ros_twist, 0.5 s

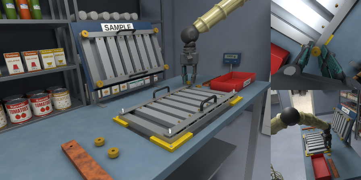R 763 -398 62, 0 0 -100, 100 -8 0, 27. Base. Camera 577 499 295, 48 -83 -29, -87 -48 -8

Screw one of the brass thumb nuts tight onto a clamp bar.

twist: {linear: {x: 0.001, y: 0.000, z: 0.000}, angular: {x: 0.01, y: 0.00, z: -2.10}}
gripper: {position: 0.019}
cmd_vel: {linear: {x: 0.000, y: 0.000}, angular: {z: 0.000}}
